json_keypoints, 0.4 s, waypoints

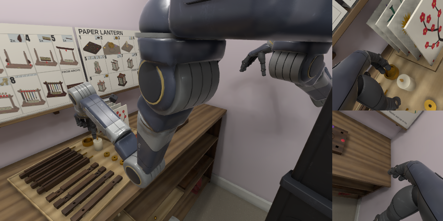R 337 -457 346, 0 0 -100, 100 0 0, 96, tips 15 -12 123, 21 106 124, 4 106 125, -13 107 122, -28 104 102. L 551 294 110, -1 0 -100, -100 5 1, 59, tips 15 -12 125, 24 -85 126, 6 -86 126, -10 -40 66, -22 -39 59. Base. Camera -128 366 498, 76 -50 -41, -54 -84 3
{"right": {"points": [337.6, -457.1, 466.0, 279.5, -456.8, 346.0, 395.5, -456.8, 345.9], "thumb": [14.9, -12.0, 123.1], "index": [21.1, 105.6, 124.2], "middle": [3.9, 106.3, 125.3], "ring": [-12.5, 106.7, 121.6], "little": [-28.1, 104.4, 102.2]}, "left": {"points": [551.5, 294.5, 229.8, 511.5, 296.2, 110.0, 590.2, 292.2, 109.5], "thumb": [15.4, -11.6, 124.7], "index": [23.7, -85.0, 125.7], "middle": [6.0, -85.6, 125.6], "ring": [-9.9, -40.3, 66.2], "little": [-21.5, -39.0, 59.5]}, "base": [0.0, 0.0, 0.000]}

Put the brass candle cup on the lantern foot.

{"right": {"points": [337.8, -456.5, 465.0, 279.7, -456.3, 345.1, 395.7, -456.4, 345.0]}, "left": {"points": [605.9, 315.6, 189.8, 582.8, 317.1, 69.8, 628.0, 315.3, 69.7], "thumb": [15.4, -28.1, 124.7], "index": [23.7, -65.6, 125.8], "middle": [5.9, -65.2, 125.7], "ring": [-9.9, -40.2, 66.7], "little": [-21.3, -39.0, 59.3]}, "base": [0.4, -0.2, 0.000]}
